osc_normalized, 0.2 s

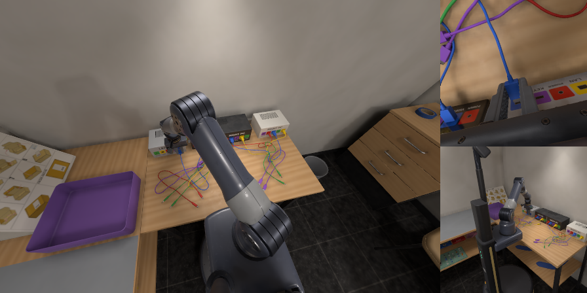R 551 269 64, 4 -1 -100, -6 100 -1, 19. Base. Head -12 53. Camera 14 140 770, 59 -12 -80, -20 -98 0

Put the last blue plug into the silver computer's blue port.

[0.014, -0.003, -0.027, 0.005, -0.021, -0.005, 1.00, 0.000, 0.000, 0.000, 0.000, 0.000]
